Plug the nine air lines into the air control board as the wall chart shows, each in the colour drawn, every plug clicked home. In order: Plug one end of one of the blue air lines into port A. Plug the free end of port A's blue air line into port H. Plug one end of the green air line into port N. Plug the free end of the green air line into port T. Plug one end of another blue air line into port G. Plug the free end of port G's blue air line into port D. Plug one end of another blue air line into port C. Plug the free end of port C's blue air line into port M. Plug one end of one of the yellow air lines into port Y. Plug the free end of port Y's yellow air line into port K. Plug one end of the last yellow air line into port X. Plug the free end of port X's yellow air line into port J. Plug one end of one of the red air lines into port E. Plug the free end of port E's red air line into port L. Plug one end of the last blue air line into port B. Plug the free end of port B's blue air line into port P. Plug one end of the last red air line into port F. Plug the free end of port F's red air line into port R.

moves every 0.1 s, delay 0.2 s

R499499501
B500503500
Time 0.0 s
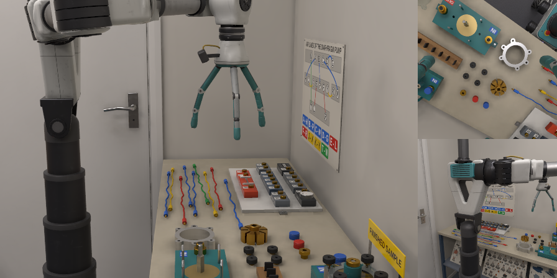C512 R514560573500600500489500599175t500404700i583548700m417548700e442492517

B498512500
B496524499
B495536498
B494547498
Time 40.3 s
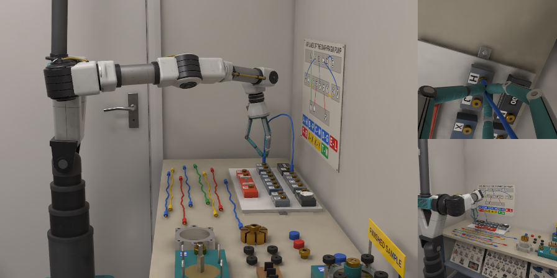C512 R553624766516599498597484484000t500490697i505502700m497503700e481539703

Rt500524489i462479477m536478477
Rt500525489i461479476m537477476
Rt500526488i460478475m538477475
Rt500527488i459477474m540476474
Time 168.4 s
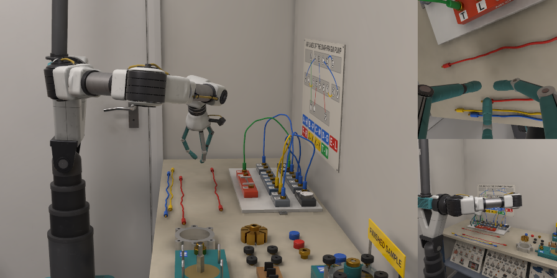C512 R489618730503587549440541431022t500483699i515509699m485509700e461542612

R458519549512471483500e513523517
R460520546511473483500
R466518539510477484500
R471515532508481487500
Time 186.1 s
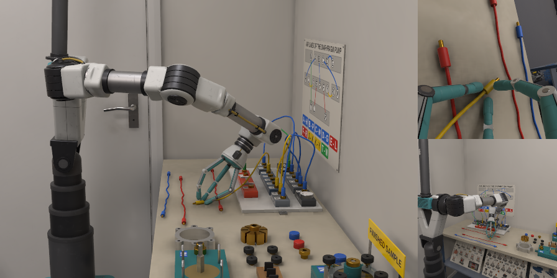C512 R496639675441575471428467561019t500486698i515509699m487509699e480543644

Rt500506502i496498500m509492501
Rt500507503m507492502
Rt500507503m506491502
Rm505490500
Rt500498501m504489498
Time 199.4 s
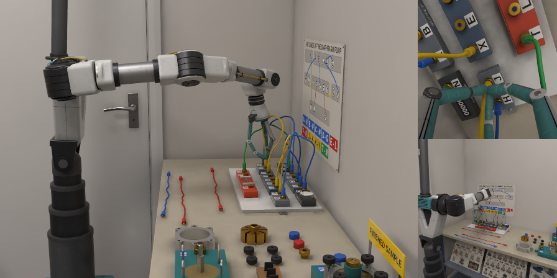C512 R552624754517599503438508578000t500494698i504503697m494506699e484535685

R498504501t500524490i474485486m531480483
R498501501t500525489i473484485m532480482
R498499501t500526488i472483484m533479481
R498498501t500527488i471482483m534478480
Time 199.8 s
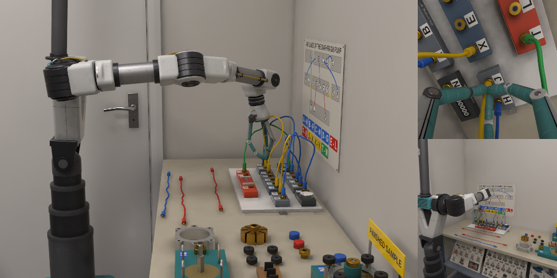C512 R552624754516599502438508578000t500494698i504503698m494506699e484535685

R498497501t500528487i470482482m535478479
Ri468481481m537477478
Rt500525489i473484485m533479481
Rt500517493i483489491m520485489
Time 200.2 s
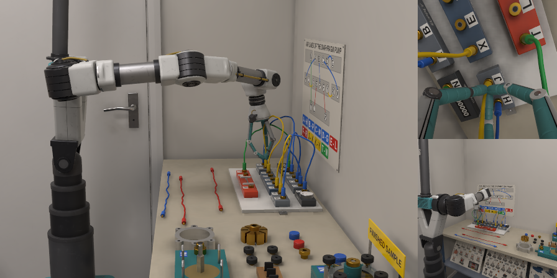C512 R552624754516599502437508578000t500496698i503502697m497505698e484535685

Rt500515494i484490492m518486490
hold
Rt500515494i484491492m518486490
R498499501t500509497i490495496m511490494
R498500501t500497500i502501500m498498499
Rt500489501i510506502m490503501
R498499500t500488501i510507502m488503501
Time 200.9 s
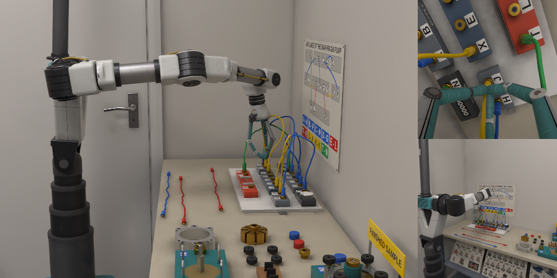C512 R552624754515599502437508578000t500494698i505502697m496505699e484535685

R494494498m488504501
R487488494t500498501m496502501
R480480489
R474475484t500501500m502500500
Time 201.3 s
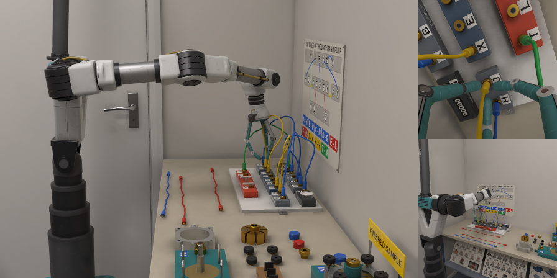C512 R551622753516599502437508578023t500482700i514509699m483509699e484533683

R467470478
R461468474
R452468473
R446473477500499501500e487470457
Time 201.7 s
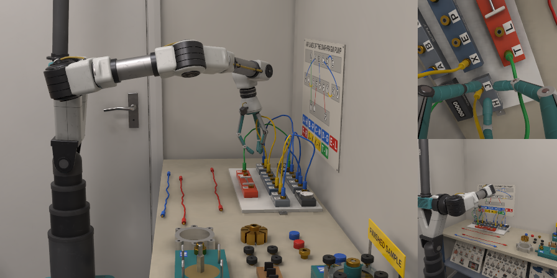C512 R541613746516599502437508578021t500483700i514509699m485509700e483524670

R445481484501490501500
R449490492502480501500
R460499499503471501500
R471505503504465501500
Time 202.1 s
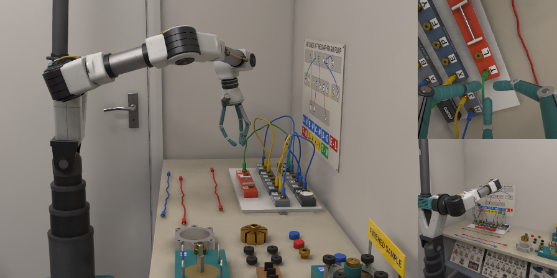C512 R523606740516599505430508571021t500483700i514509699m485509700e479515656

R480509506505463500500
R484511508506462498500
R487511508506462496500
R489512509507462495500
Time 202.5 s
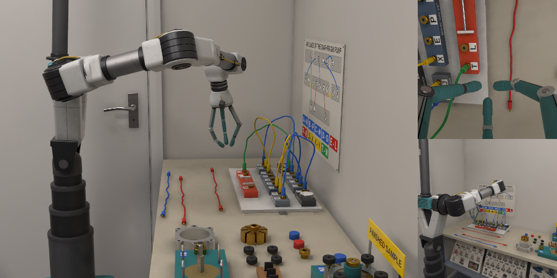C512 R515609742512598517407505537021t500483700i514509699m485509700e478520647

R491512509507462494500
R493512509508462493500
R493512509508462491500e498527484
R493513509508463490500e497526484
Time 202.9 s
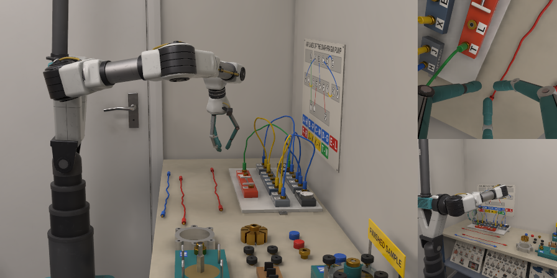C512 R512613746508595529401510494021t500483700i514509699m485509700e478529641

R493513509509464489500e496527484
R493513509509464488500
R494513509510464487500
R494513510510465486500
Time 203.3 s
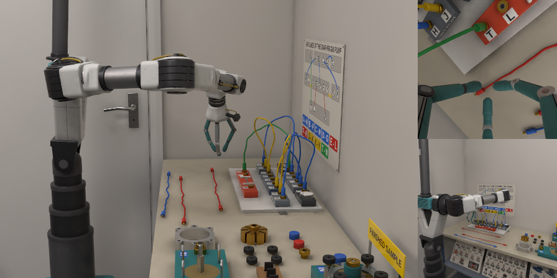C512 R510617749504591541414524455021t500483700i514509699m485509700e477538637

R494514510510466484500
R494514510511466483500
R493513509511467482500
R493513509511468482500
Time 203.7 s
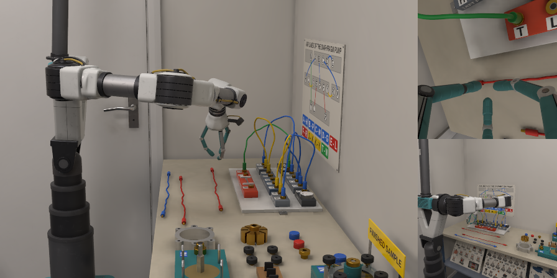C512 R507622753500585552444543429021t500483700i514509699m485509700e475548633

R494513509511469481500
R494513509511472482500
R495511508510476483500
R495508507508480485500
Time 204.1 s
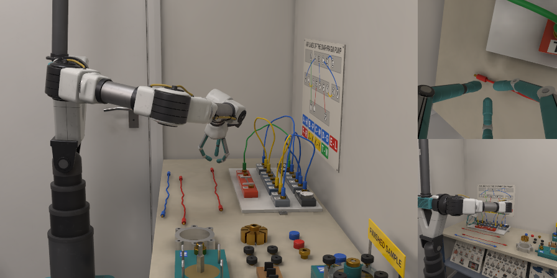C512 R505626757496578562483561422021t500483700i514509699m485509700e473559630

R496505505505487490500
hold
hold
hold
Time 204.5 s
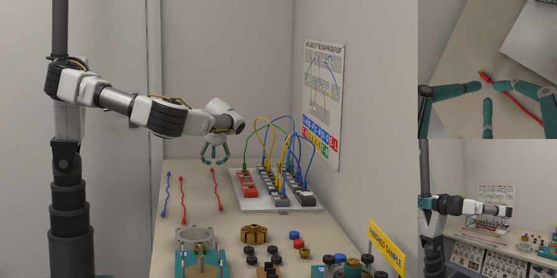C512 R504628758495574567505567426021t500483700i514509699m485509700e471565630

hold
R498507510503499500500
R497516518506498500500
R497525523508498501500e498529512
R498527522508498500500
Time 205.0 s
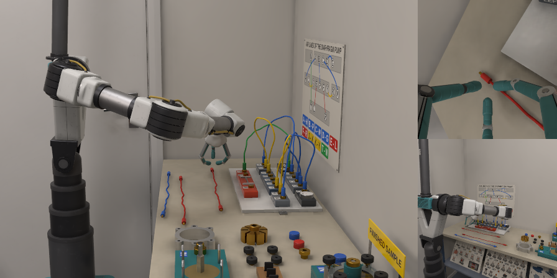C512 R504630761494572569506569428021t500483700i514509699m485509700e471568631

R498526516505499500500
R497521510
R498513505
hold
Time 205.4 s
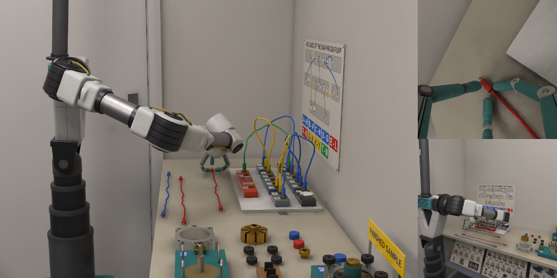C512 R504639767492567574507574433021t500483700i514509699m485509700e470576635

Ri501502501m499502501
Rm499503501
Ri502504502m499504502
Rm498505502
Ri489498502m511498502
Ri489499502m511500502
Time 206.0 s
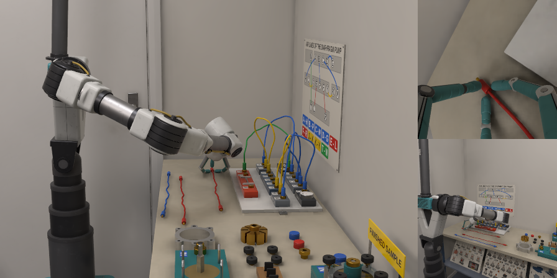C512 R504640767493567574507574434018t500483700i514506699m486505699e470577635

Ri488501502m512502502
Ri489503500m512504500
Ri490504498m511506497
Ri493507496m508509496
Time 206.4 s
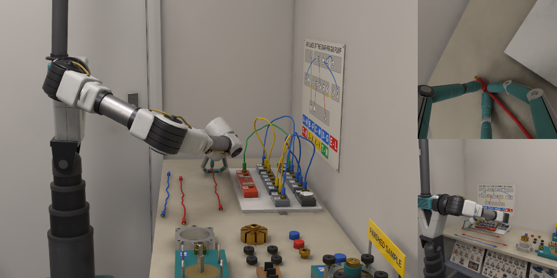C512 R504640767493567574507574434008t500483700i507502702m493502702e470577635

hold
hold
hold
hold
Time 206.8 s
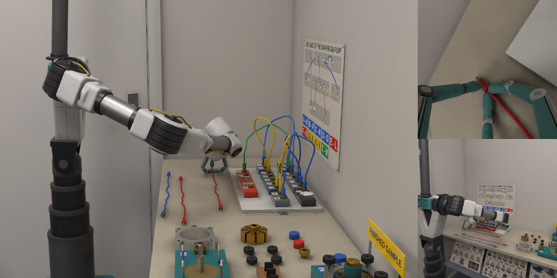C512 R503640768493567574507575434010t500483700i507505700m494505700e470577635

Rt500505500i500499500m500499500
hold
Rt500505500
Rt500501500
R499501500t500508497i489496496m511496496
hold
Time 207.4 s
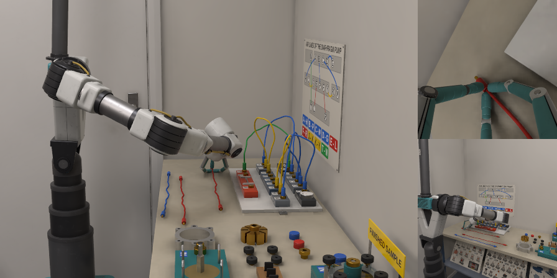C512 R503640768493567574507574434006t500487700i508502700m492502700e470577635

R499495499
R499484496
R500471492499499497500
R500460487497496492500
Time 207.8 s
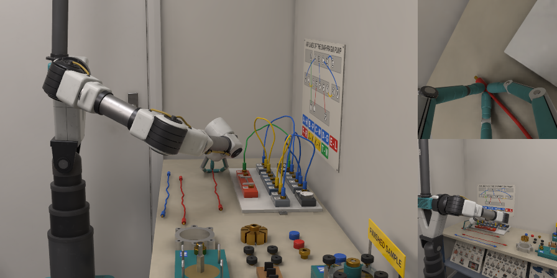C512 R503640767493567574507574433003t500490698i507502699m494502699e470577634

R500456482494491484500
R501458477490486477500
R501463475488482472500
R501468474486480470500
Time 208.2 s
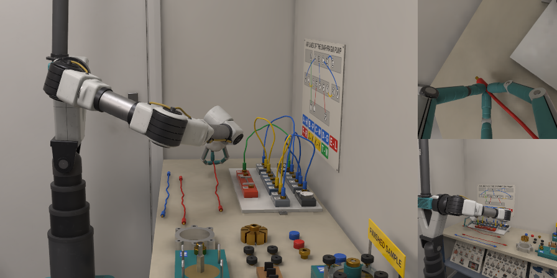C512 R504627762496571571519570431003t500491698i507502699m494502699e471566629

R502472475484478470500
R502474475483478471500e500460492
R503475476482477472500
R503475476481477473500
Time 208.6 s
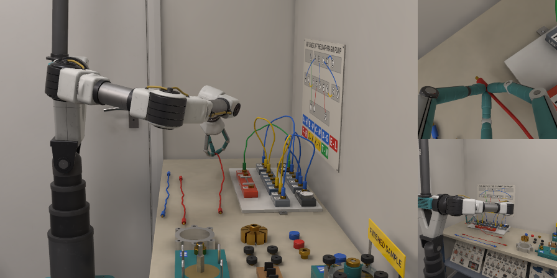C512 R506618753508580559556545431003t500491698i507502699m494502699e471552626

R505476477480476474500
R506477478480476475500
R508478478479475476500
R509478478477475477500
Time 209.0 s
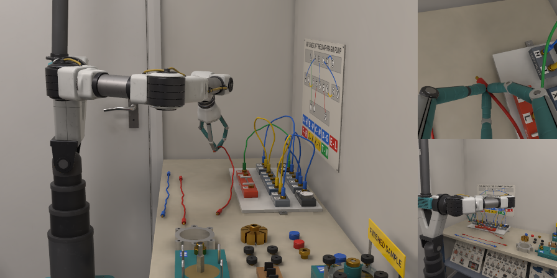C512 R508610743521587545583509444003t500491698i507503699m494502699e471540625

R512478479476476479500
R514479480475476480500
R519481481474476481500e501471510
R524483481473475482500e502473512
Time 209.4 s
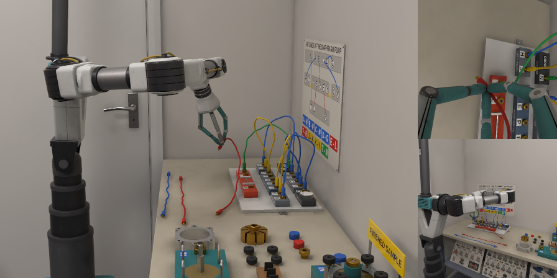C512 R513603734534589530593474473003t500491698i507503699m494502699e471531627

R535489484475477484500e503479514
R547497487478481487500
R556508492484487491500
R562516497490493495500
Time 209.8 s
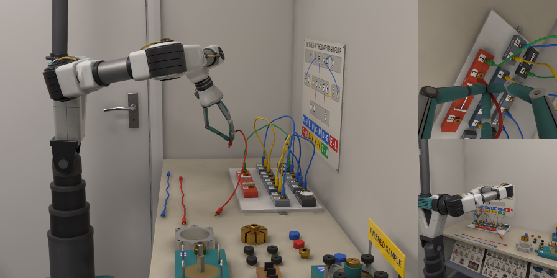C512 R523599727546588515588453509003t500491698i507503699m494502699e472523631

R558524501
R551528503
R540529503
R528528502
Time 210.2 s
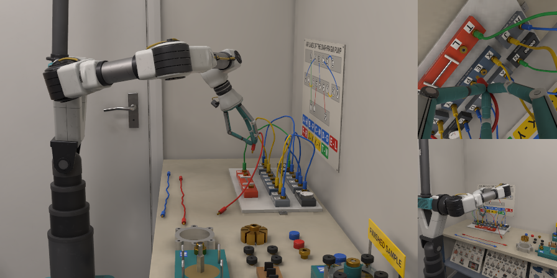C512 R544605725549587509584450523003t500491698i507503699m494502699e476528639

R517521501
R508513501
hold
hold
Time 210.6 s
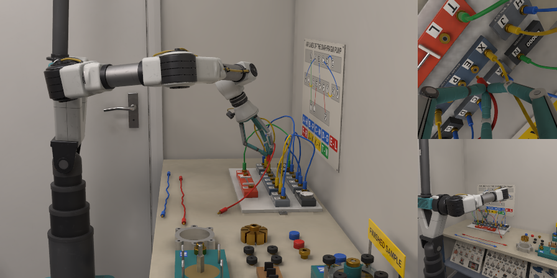C512 R553614726549587509584450523003t500491698i507503699m494502699e479533642

hold
hold
hold
R496505501501500496500
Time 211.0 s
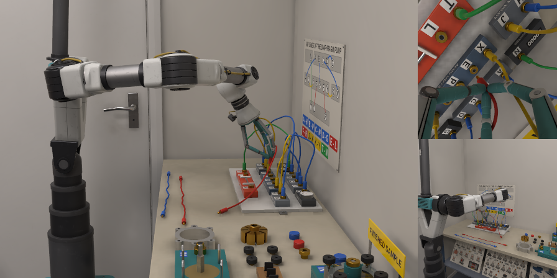C512 R554615726550586509583450523003t500491698i507503699m494502699e479533642

R494511501502500493500
R492515501502500491500
R493513501502500492500
R496510502
R499507501
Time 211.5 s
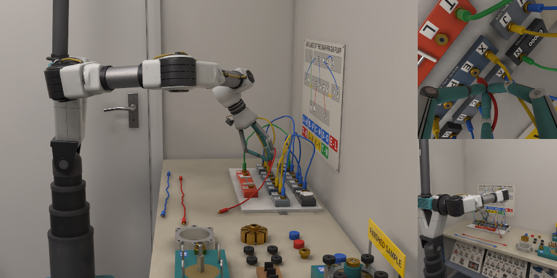C512 R553618726556582510580443522003t500491698i507503699m494502699e478535640

R501505500500500499500
R502503500
R500504500
R499505500
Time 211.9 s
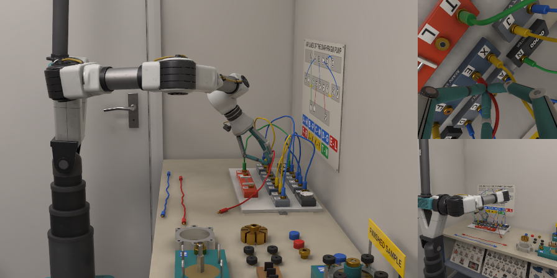C512 R553621726558580511578441521003t500491698i507503699m494502699e478536639

R498504501
hold
hold
hold
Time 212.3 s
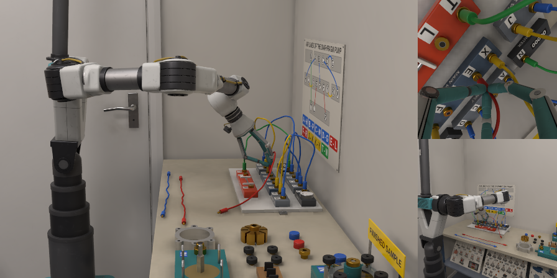C512 R553622726559580511577440521002t500492698i507504699m494503699e478537639

hold
R500502500498500507500
R502503500497500514500
R504502500497499519500
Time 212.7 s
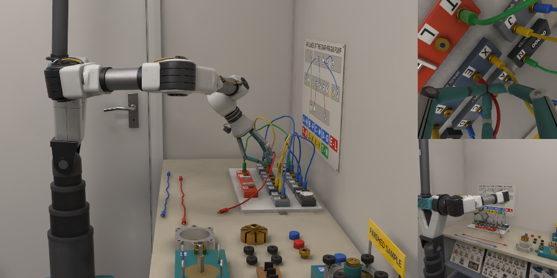C512 R553622726559580511577440521002t500492698i507504699m494503700e478537640

R505503501497499520500
R504503501496499521500t500503499i490493496m511493496
R504504501496499521500t500504499i489492495m512493495
R504505501496499521500t500505498i487491494m514492494
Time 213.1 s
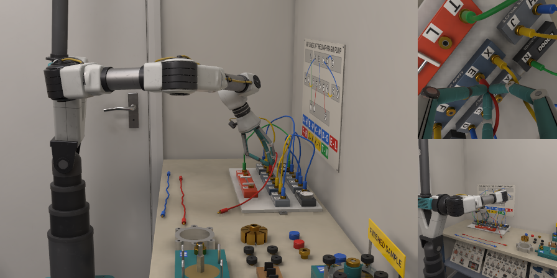C512 R554622726542590509587457523003t500493698i507505699m493504700e480538645

R504505502497499520500t500505498i486490494m515491494
R501506502497499515500t500506498i484489493m516490493
Rt500506498i483489493m518490493
Rt500507498i482488492m519489492
